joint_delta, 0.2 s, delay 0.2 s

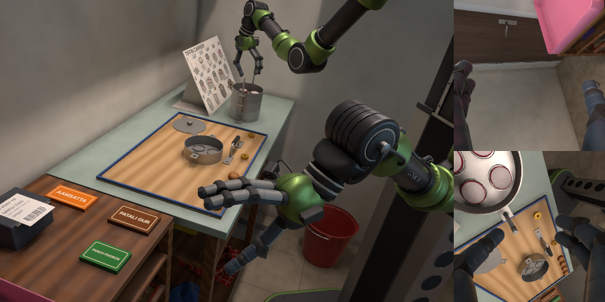R joints 72 29 82 10 -96 161, 254 -716 234, -20 34 -92, -61 69 39, 61, tips 0 -39 145, 12 39 147, -12 39 147. L joints 11 -6 129 0 -92 0, 565 317 324, 92 19 -34, -33 -6 -94, 126, tips 0 75 145, 12 -74 147, -12 -74 147. Torso joints 749. Base. Camera 672 670 663, -22 -84 -49, -97 19 12

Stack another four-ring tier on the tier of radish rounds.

R390370661490537433519t500491500i500508499m500508499 L499499501500500500500 B500500500
